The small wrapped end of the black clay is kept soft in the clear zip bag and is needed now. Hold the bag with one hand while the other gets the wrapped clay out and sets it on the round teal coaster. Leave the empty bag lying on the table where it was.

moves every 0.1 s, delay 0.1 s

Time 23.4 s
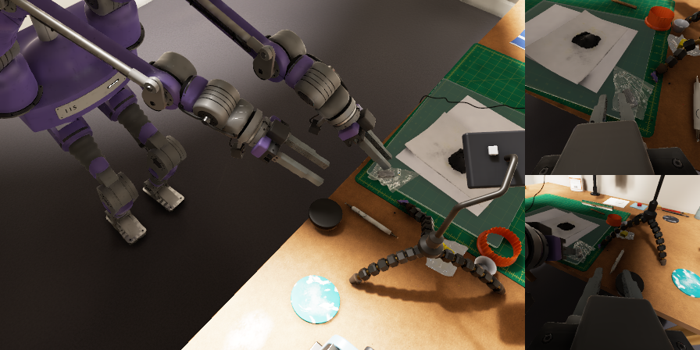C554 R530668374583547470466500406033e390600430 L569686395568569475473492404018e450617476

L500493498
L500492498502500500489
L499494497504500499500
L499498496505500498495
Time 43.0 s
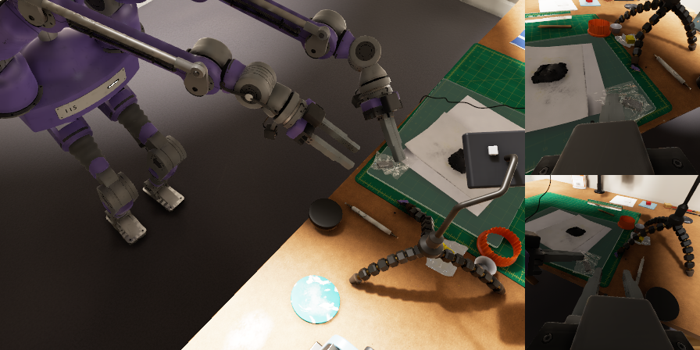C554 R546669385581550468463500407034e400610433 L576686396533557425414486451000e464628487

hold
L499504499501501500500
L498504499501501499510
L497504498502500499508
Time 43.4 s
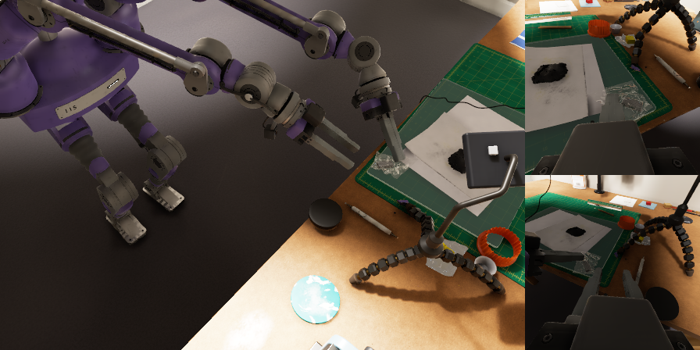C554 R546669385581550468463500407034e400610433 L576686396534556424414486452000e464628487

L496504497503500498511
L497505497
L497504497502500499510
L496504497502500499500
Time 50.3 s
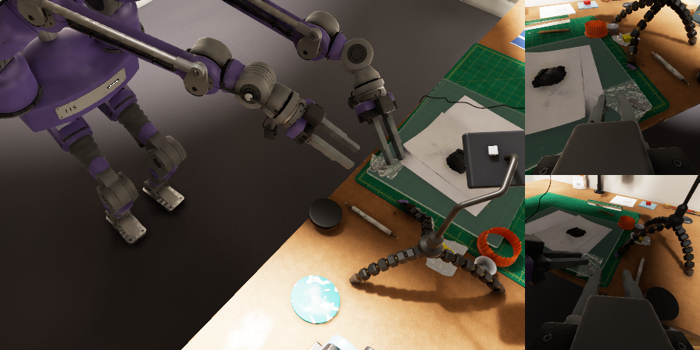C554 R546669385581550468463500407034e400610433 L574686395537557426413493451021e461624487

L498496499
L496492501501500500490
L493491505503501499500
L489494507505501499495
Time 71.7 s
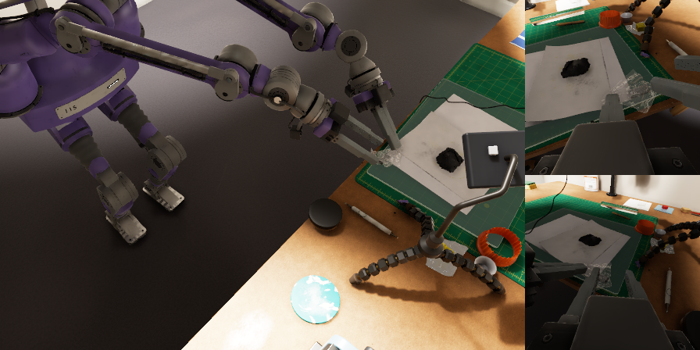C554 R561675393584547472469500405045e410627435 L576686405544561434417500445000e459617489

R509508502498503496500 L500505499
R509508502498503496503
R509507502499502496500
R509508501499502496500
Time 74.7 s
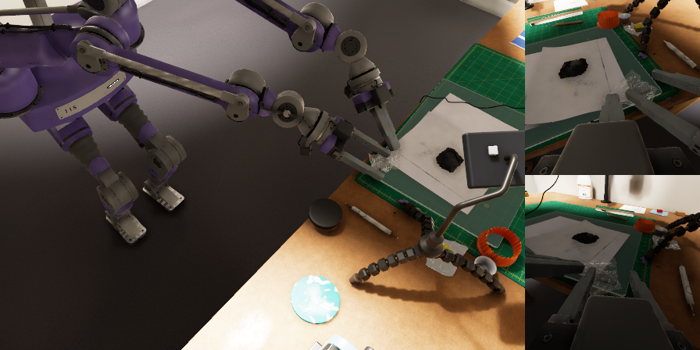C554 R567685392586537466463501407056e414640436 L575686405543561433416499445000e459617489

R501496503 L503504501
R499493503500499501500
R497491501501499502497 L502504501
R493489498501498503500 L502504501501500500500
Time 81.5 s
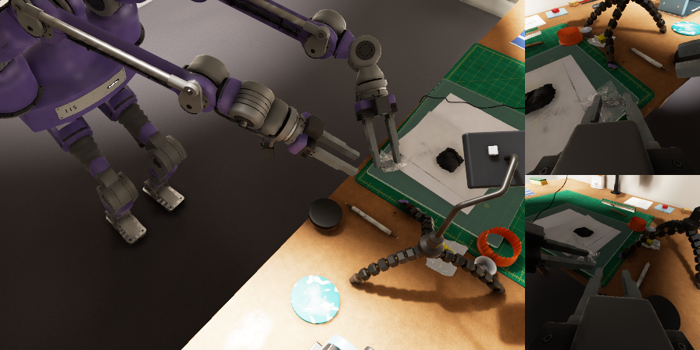C554 R547671383585550482479500402031e400613429 L569685393522557421403500474035e463628487

L500501500
hold
L500501499501500501510
L500501499501500501506
L500501500500500500500
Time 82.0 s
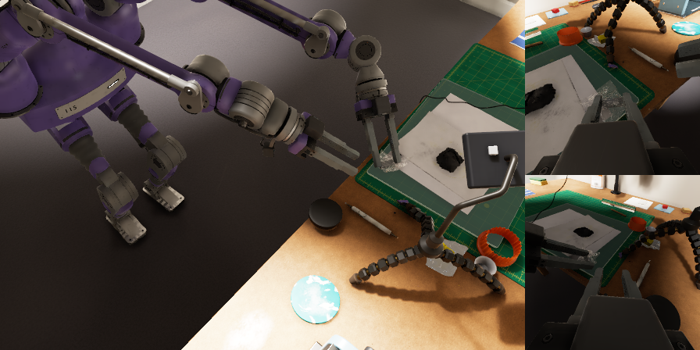C554 R547671383585550482479500402031e400613429 L569685393521557421403500474035e464628487

L500501500
hold
L500499500
R500501500500499501500 L500498500
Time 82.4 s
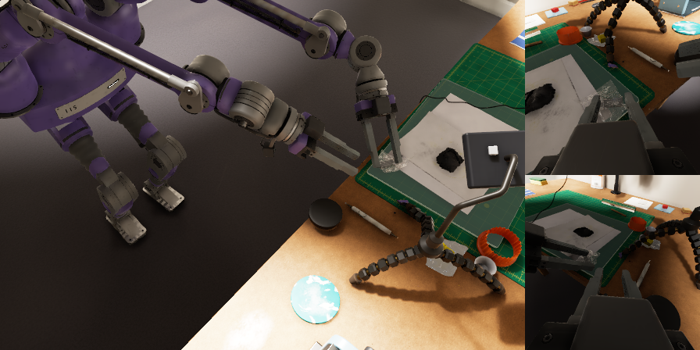C554 R547671383585550482479500402031e400613429 L569685393521557421403500474041e464628487

R502501502500498501500 L500494500500499500500
R504502505500498500500 L501491500500499500497
R505503508500497500500 L502490501499498501500
R505503509500496500500 L505491502499497502494
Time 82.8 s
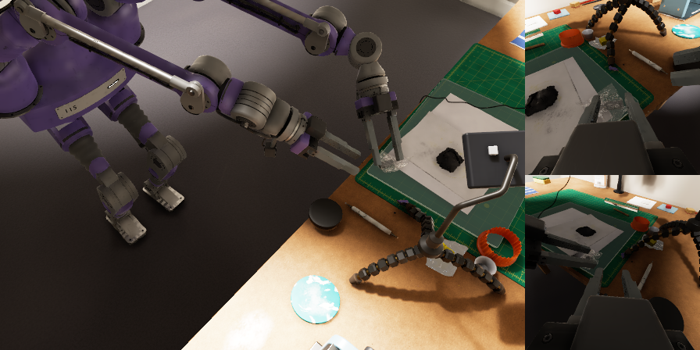C554 R549672384585550484482500402031e401614429 L569683393522557421404500473041e463627487

R505502507500496500500 L507494503498497503494
R503502505 L509497503497496504494
R502501503 L511500504497496505494
L511500503497496505494
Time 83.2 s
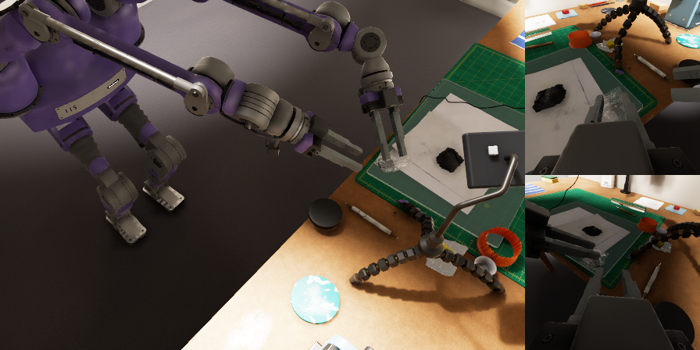C554 R550673387586550488486500401031e402616429 L572680394524556421406494468026e464629488

R500500500 L509501503497496504494
L507501502497497503494
L505503502498498502494
L504504501499499501494
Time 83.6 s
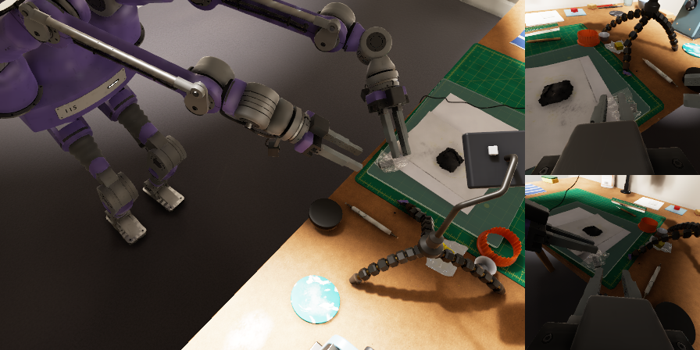C554 R550673387586550488486500401031e402616429 L576681395524554419408487463014e466634489

L502503500500499501495
L500502500500500500497
L499501500500500500497
hold
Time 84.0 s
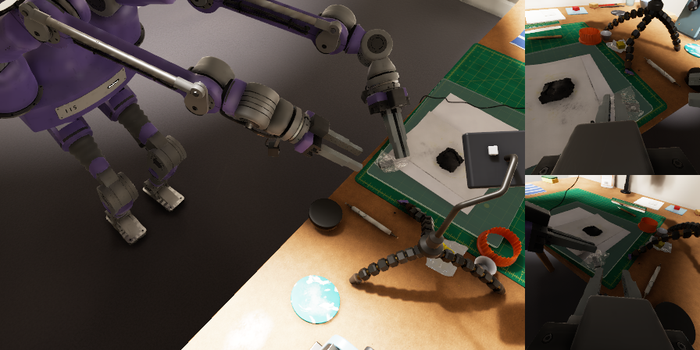C554 R550673387586550488486500401031e402616429 L577682396525554419408486463006e467636489

hold
L500502500
L500504500
L501507500
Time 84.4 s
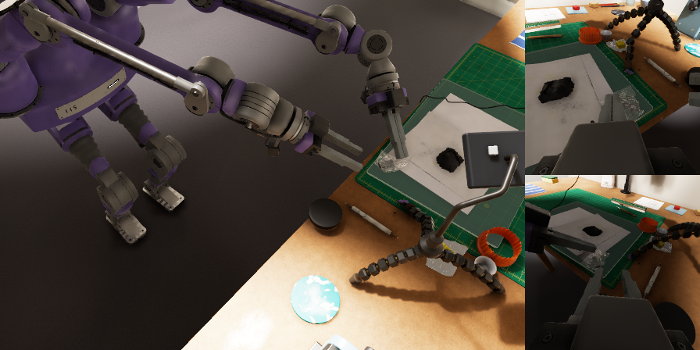C554 R550673387586550488486500401031e402616429 L576683396525554419408486463000e467636489

L500508499499500499500
L500508499
L500507500499500500500
hold
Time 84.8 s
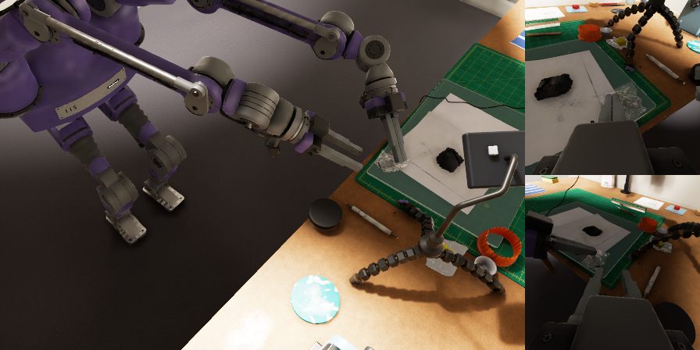C554 R550673387586550488486500401031e402616429 L577686395525553419408486463000e467636488

L500505500
L499505499501500500500
L498505499501500499508
L496505498502500498500
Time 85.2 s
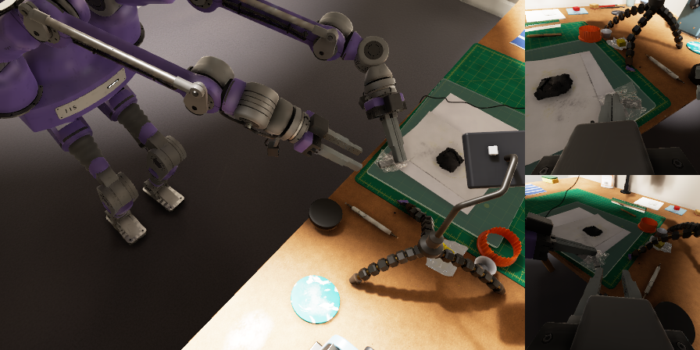C554 R550673387586550488486500401031e402616429 L576686395526552418408487463000e467636489

L495504497503500498512
L496505498503500498500
L497505498502501499507
L496505497502501499500
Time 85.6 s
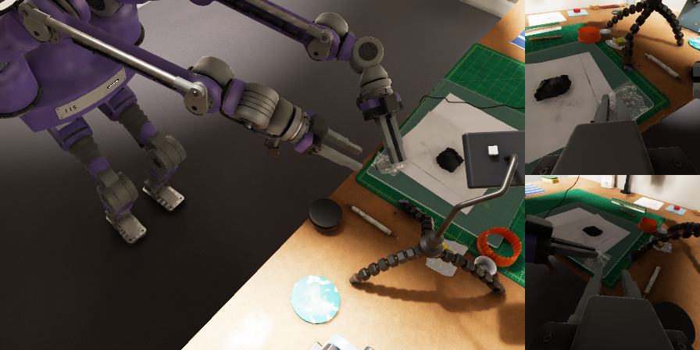C554 R550673387586550488486500401031e402616429 L575686395529552419408491462014e465631488

L496505497502501500507
hold
hold
hold
hold
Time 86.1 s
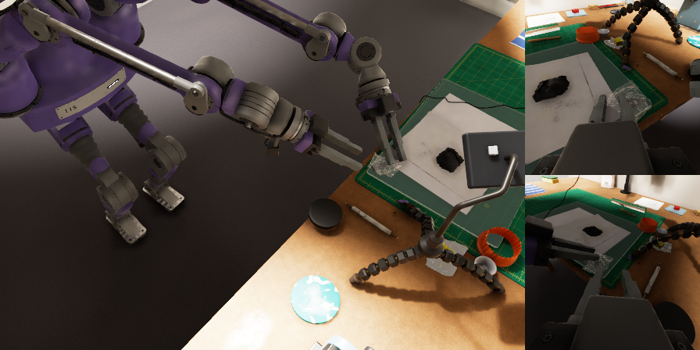C554 R550673387586550488486500401031e402616429 L574686395529552420408493462020e464629488

L498505497501500500500
L497505497501500500507
L496505497
L496505497501501500512
hold
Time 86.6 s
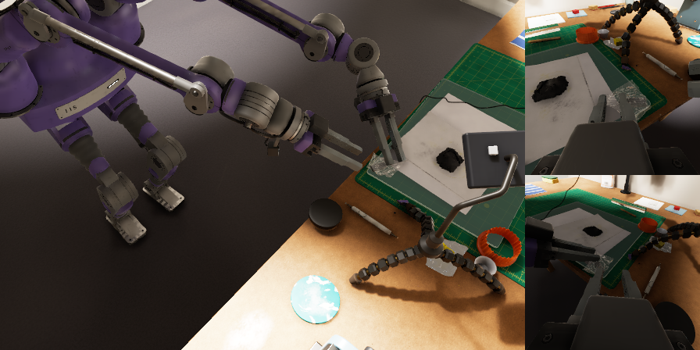C554 R550673387586550488486500401031e402616429 L573686395530552420408494462024e464628488

hold
hold
hold
L501502499
R501501500500499500497 L500498499501500501496
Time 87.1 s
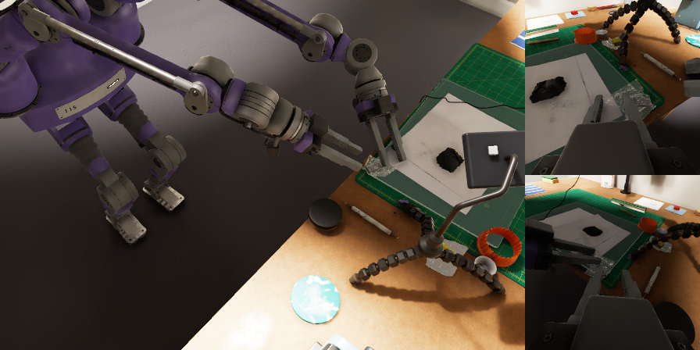C554 R550673387586550488486500401031e402616429 L573686394530552420408495462032e463627488

R501502500500498499500 L499493498502500501500
R501503499500498499500 L496489498502500500494
R501505499500496498500 L493491499502501499500
R502507500500494497497 L491495498502501499494
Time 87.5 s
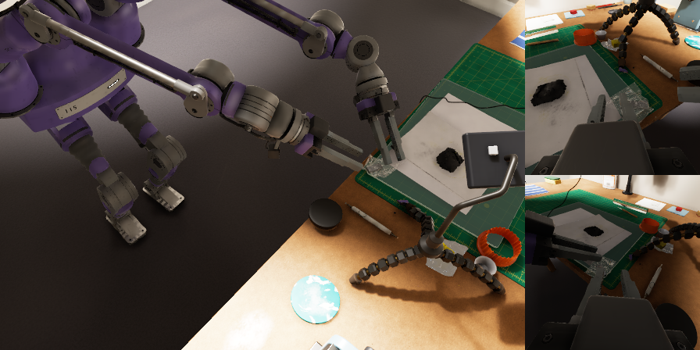C554 R551674387586549489488500401028e402617429 L572683394529554421407495462023e462625487

R502509500501494497500 L489498497503501499500
R502509500500493497500 L488500497504501498494
R502509500500493497500 L490502498
R503509500500493496497 L494504498502500499497
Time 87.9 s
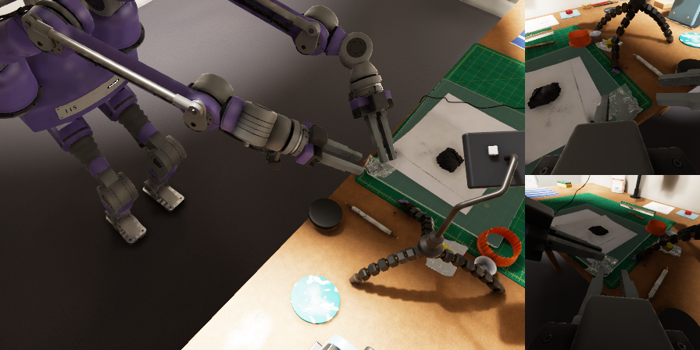C554 R551677387589546498497500400025e403620426 L567682393529556423407499464011e459620487

R503509500500493496500 L497506499
R502509500500494497500 L499507500501500500497
R502509500500495498500 L500505500
R502509500500496498500 L500504500
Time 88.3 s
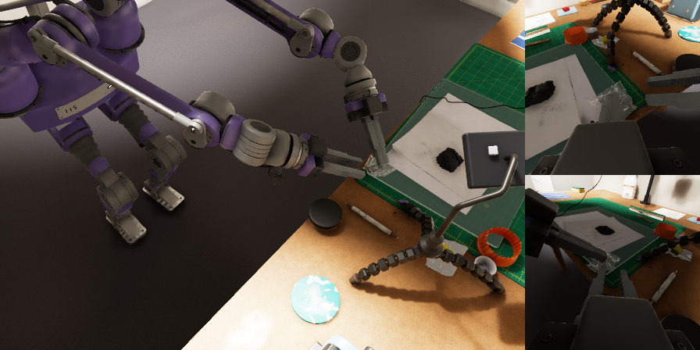C554 R552681387591541507507500400022e405626423 L566684392530557424407500464000e458619486

R503510500
R503510500
R502507500
R501505500
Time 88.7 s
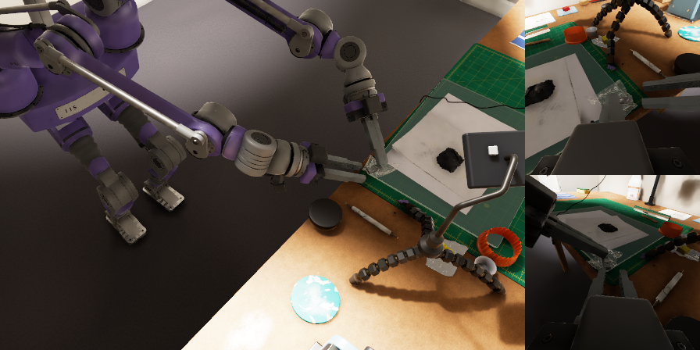C554 R553685387592539510511500401022e406630422 L565684392530557424407500464000e458619486

R501503500
hold
hold
R502500498
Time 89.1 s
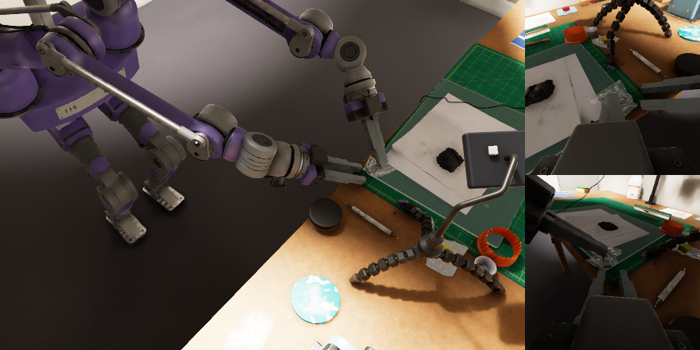C554 R554686387592539510511500401022e406631422 L565684392530557424407500464000e458619486

R504500497
R505501496
R506501495
R506501496
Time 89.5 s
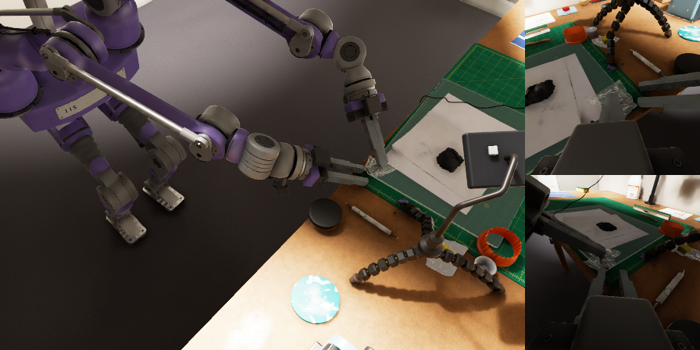C554 R555686386591539510511500401022e407633422 L565684392530557424407500464000e458619486

R506501499
R506500502
R504500503
R502501503
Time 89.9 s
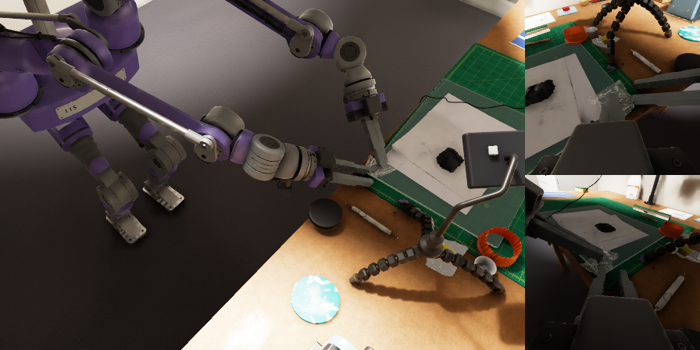C554 R557686386591539510511500401022e408638422 L566684392530557424407500464000e458619486

R501501504
R500501505
R500501506
R500500505
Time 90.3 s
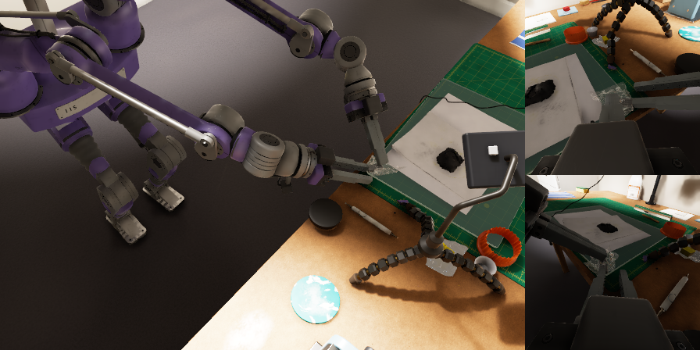C554 R557686388592539510511500401022e408636422 L566684392530557424407500463000e459619487

R500500504
R501501503
R502500503
R504500502
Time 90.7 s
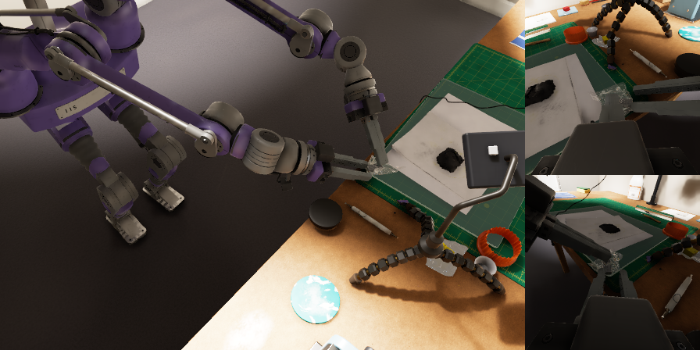C554 R557686389592539510510500401022e408634423 L566684392530557424407500463000e459619487

R505500502
R506501502
R507502501
R505501501500500500497
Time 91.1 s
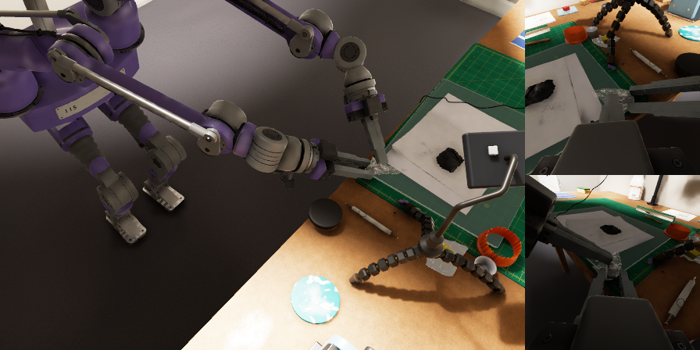C554 R559686390591539510511500401022e409636424 L566684392530557424407500463000e459619486

R505501501500500500508
R505501501
R504501501
hold
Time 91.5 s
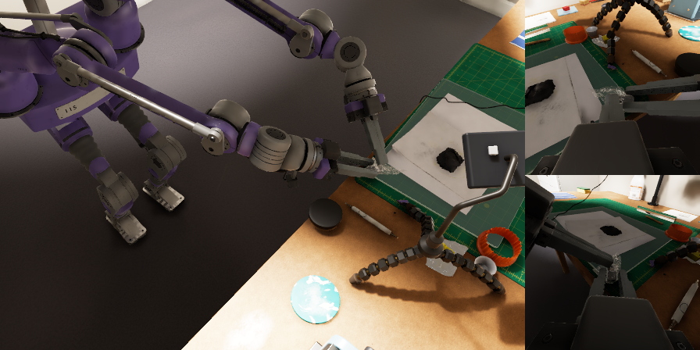C554 R560686391591539510511500401020e409639424 L566684392530557424407500463000e459619486

hold
hold
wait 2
R501500499500500500496
hold
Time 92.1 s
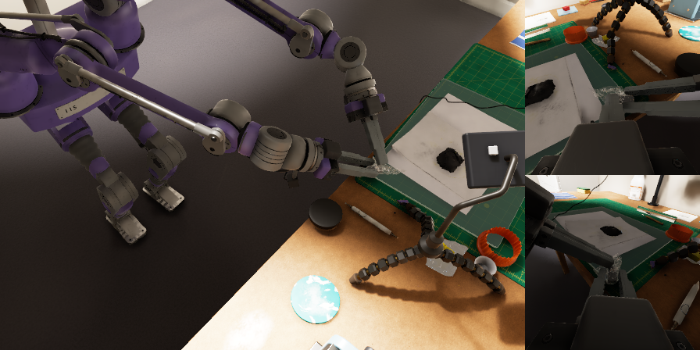C554 R561686391591539510511500401020e410640424 L566684392530557424407500463000e459619486

hold
R500501500
R500501500500500500496
hold
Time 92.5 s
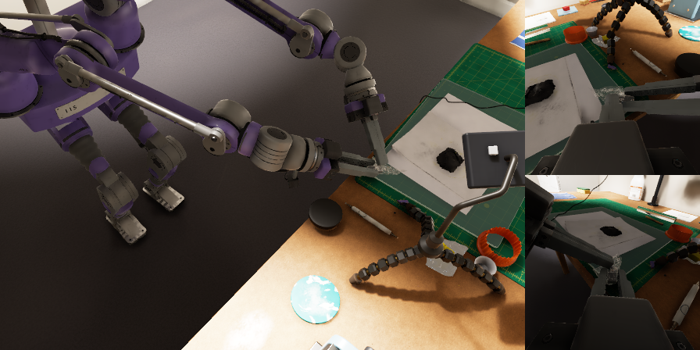C554 R561685391592539510510500401017e410640424 L566684392530557424407500463000e459619486

R500501500500500500496
hold
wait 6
L501502499
L501500499
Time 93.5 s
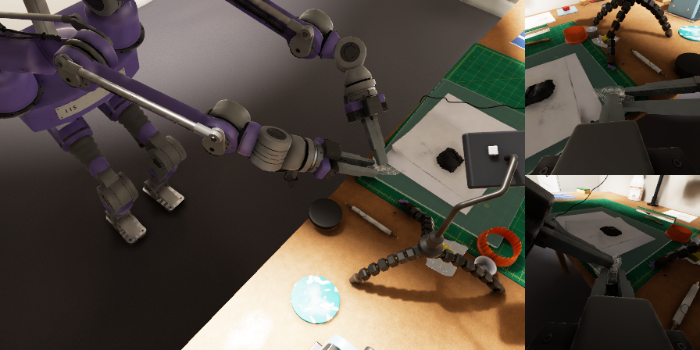C554 R561686391592539510510500401017e410639424 L566684392530557424407500463000e459619486

L504498501
L507497502
L509498504
L511501505
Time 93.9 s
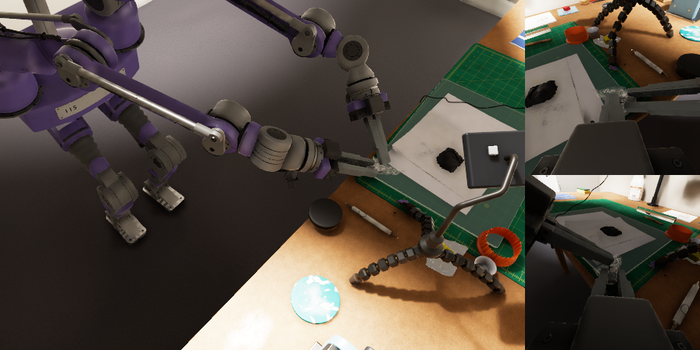C554 R561686391592539510510500401016e410639424 L567683393530558424407500464000e459620487

L509504504
L505507501
L502508500
L501507500
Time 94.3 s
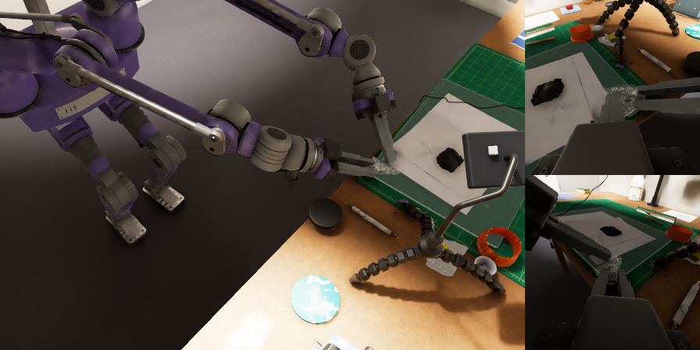C554 R561686391592539510510500401016e410639424 L571685394530558424407500464000e461624487

L500504500
hold
hold
R501501500500500500507 L500504500
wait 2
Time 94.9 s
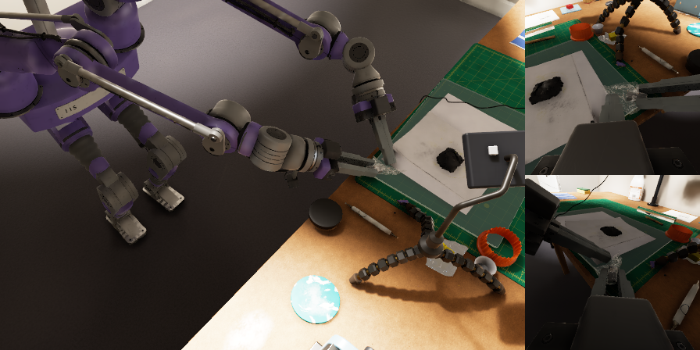C554 R561686391592539510510500401016e410640424 L571686394530557424407500464000e462625487

R500501499 L500505499
R498501499
R497501499
R496500499
R496500499
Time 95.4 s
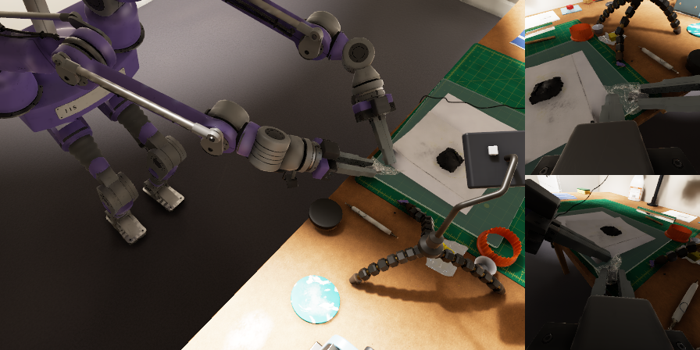C554 R560686391592539510510500401017e409638424 L571686394530557423407500463000e462625487

R496501499
R496501499
R497501499
R498501499
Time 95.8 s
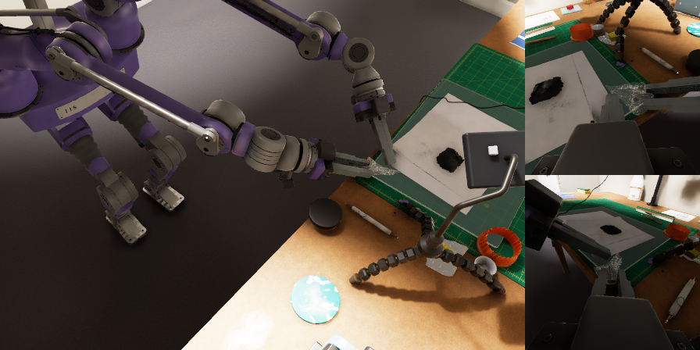C554 R558685390592539510510500401017e408634424 L571686394530557423407500463000e462625487

hold
hold
hold
L500502499
L499500498
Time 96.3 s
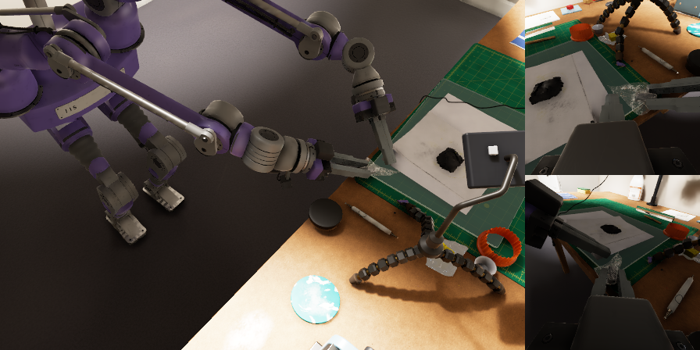C554 R557685390592539510510500401017e408634424 L571686394530557423407500463000e462625487

L497496496
L495492493
R500500500 L494494491
L494499490
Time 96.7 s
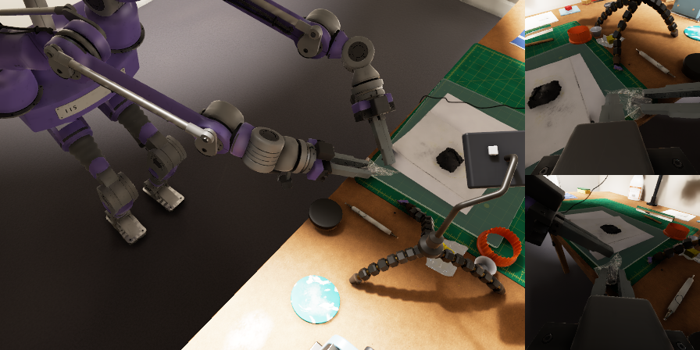C554 R557686390592539510510500401017e408633424 L569684392530558424407500464000e461624486

L496504492
L497506496
L498507498
L499506499
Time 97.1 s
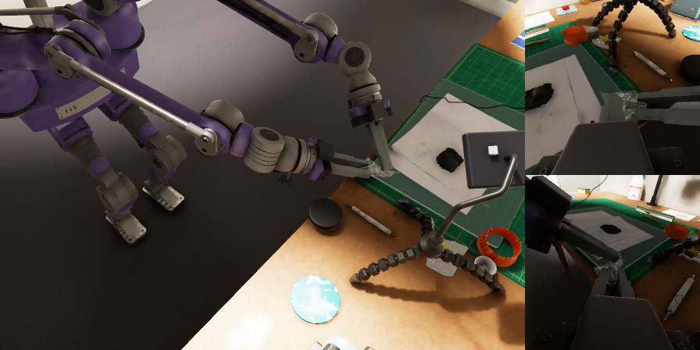C554 R557686390592539510510500401017e408633424 L568685389530558424407500464000e460624485

L500505499
hold
L500505499
hold
hold
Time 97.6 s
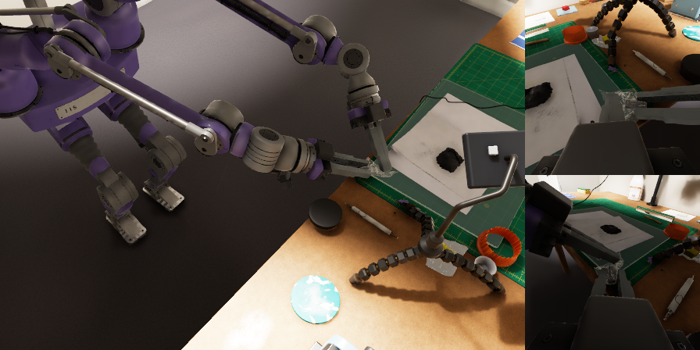C554 R557685390592539510510500401017e408634424 L567686389530557423407500463000e460624485

hold
R499501499
R498501499
R497500499
R496500499
R496501498
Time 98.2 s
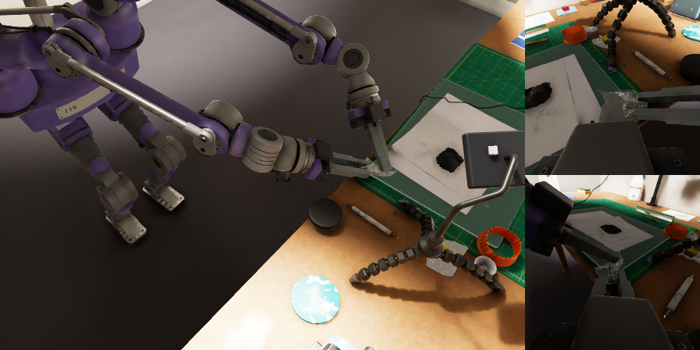C554 R556685390592539510511500401017e407632424 L567686389530557423407500464000e460624485

R497501498
R497501498
hold
L502505500501500500500
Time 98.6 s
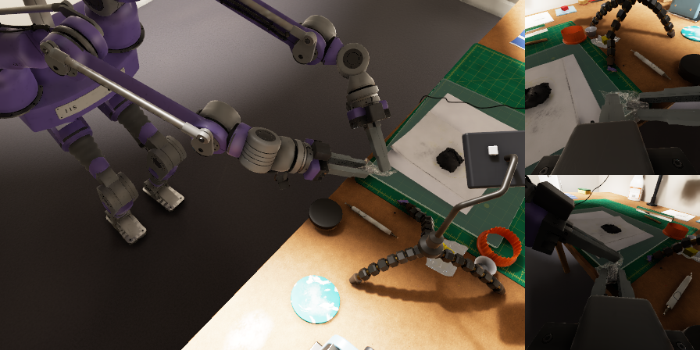C554 R555685390592538510511500401017e407631423 L567686389530557423407500464000e460624485

R498500499500500501500
hold
L503505500
hold
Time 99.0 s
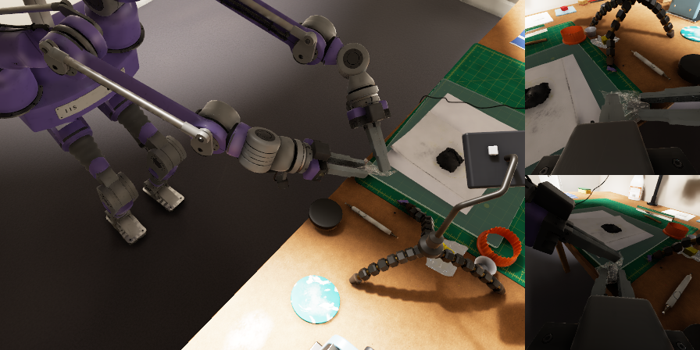C554 R555685390592539510511500401017e407631423 L567686389529557423407500464000e460624485

R499501498
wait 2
R498500498
R497500498
R496501498
R495501498
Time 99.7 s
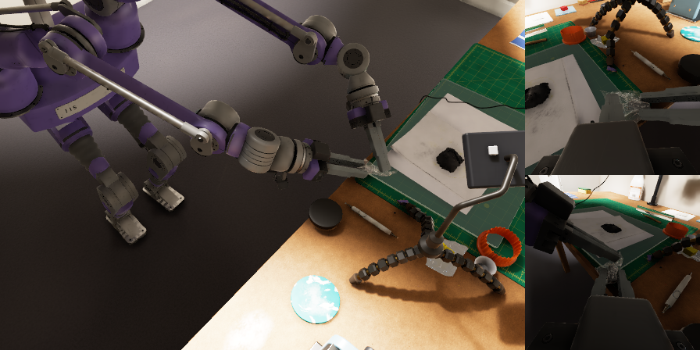C554 R555685390592539510511500401017e407631423 L567686389529557423407500464000e460624485

R495500498
R496500498
R496501497
hold
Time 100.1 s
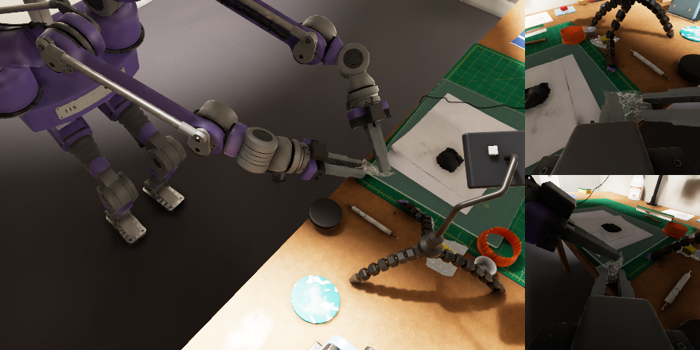C554 R554685390592539510511500401017e406629423 L567686389529557423407499464000e460624485

hold
hold
hold
hold
R498500498500500500509
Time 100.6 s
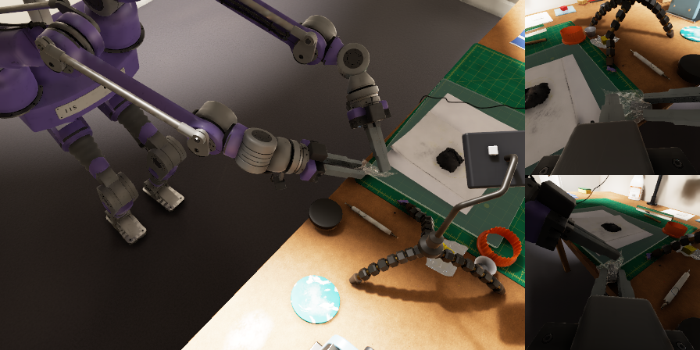C554 R554685390592539510511500401016e406629423 L567686389529557423407499464000e460624485

hold
hold
hold
R499501499
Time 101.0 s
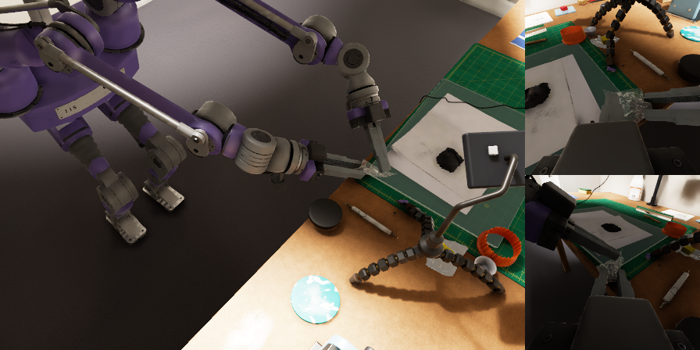C554 R553685390592538510511500401017e406629423 L567686389529557423407500464000e460624485

R498501499
hold
R498501498
hold
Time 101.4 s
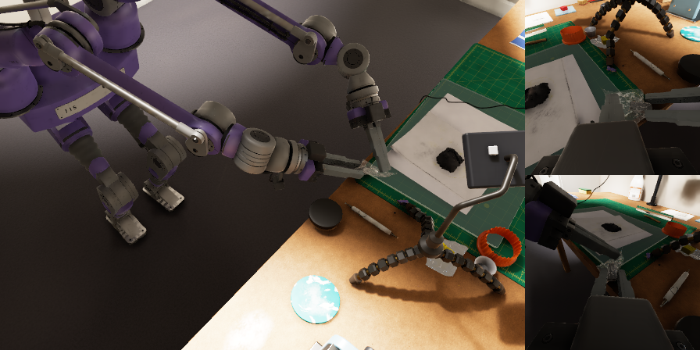C554 R553685390592538510511500401017e406629423 L567686389529557423407500464000e460624485

hold
hold
R500501499500500501506
hold
hold
